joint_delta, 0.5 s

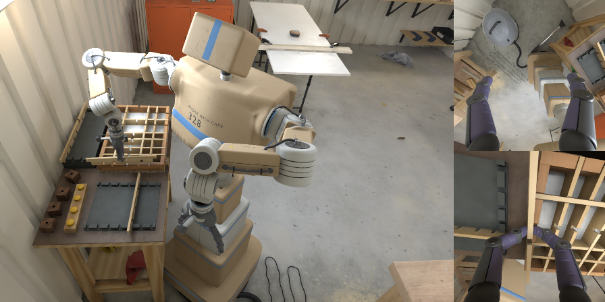R joints 75 74 -104 131 -71 -22 -81, 215 -394 110, 0 -1 -100, -71 -70 1, 2, tips 0 -8 144, 0 10 146. L joints 119 24 -106 95 -83 25 -111, 403 211 336, 0 0 -100, 0 -100 0, 126, tips 0 75 146, 0 -74 147. Torso joints 627. Base. Camera 779 495 1137, -62 -37 -69, -58 81 8

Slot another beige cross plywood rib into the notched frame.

R442686491536574488714498t500528481i500457468 L500500499499500500499500 B500500500
